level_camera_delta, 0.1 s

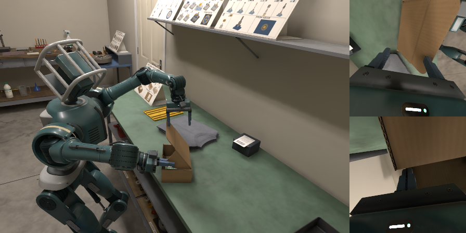R 16 671 835, 99 14 2, -3 2 100, 2. L 45 525 967, 9 100 0, -100 9 1, 90. Base. Camera 781, 2 45 89, 100 -4 0

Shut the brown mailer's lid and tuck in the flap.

R501501500499500501498 L482518480500500500501 B500500500
